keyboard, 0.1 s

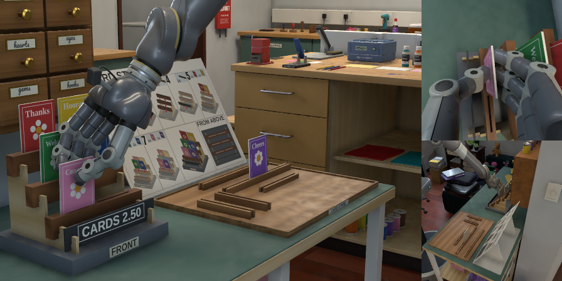R -219 298 1097, -54 79 -29, -68 -20 71, 0, tips 0 -13 176, 30 9 178, 0 9 178, -30 9 178. Base. Camera 448, 0 22 98, 100 0 0

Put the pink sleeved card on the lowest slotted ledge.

> f1
